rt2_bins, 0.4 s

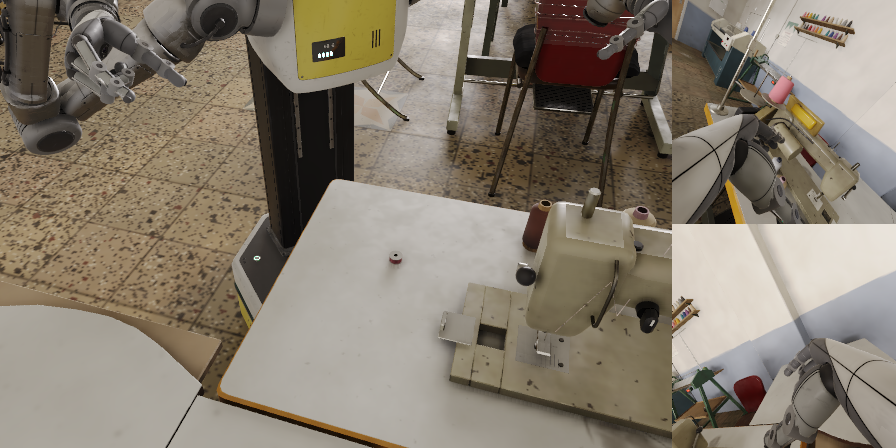R 385 -410 303, 76 52 -40, 62 -76 20, 55, tips 10 1 134, 16 97 136, 7 47 80, -11 43 71. L 574 253 258, 34 -87 -36, -93 -37 2, 104, tips 9 10 133, 25 -112 135, 6 -113 135, -11 -113 131. Camera 1045 -483 610, -68 33 -66, 45 89 -2

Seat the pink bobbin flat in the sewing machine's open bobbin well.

0 188 158 99 119 146 167 175 130 138 128 128 117 128 128 128 128 128 128 128 128 128 128 128 128 128 0 128 128 128 128 128 128 128 128 128 128 128 128
